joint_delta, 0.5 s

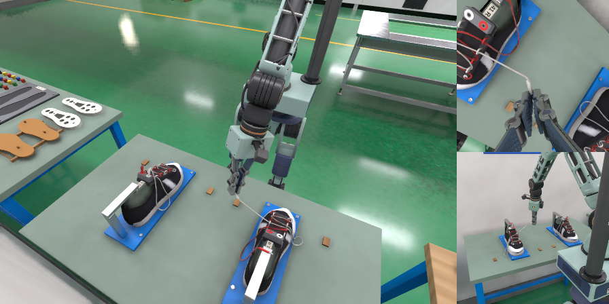R joints -32 28 -24 112 6 27 -44, 545 65 187, 27 -10 -96, 74 -61 27, 4. Torso joints 432. Base. Camera 892 206 698, -64 -30 -71, -44 90 2

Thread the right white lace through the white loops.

R562491427397587730694496 B500500500
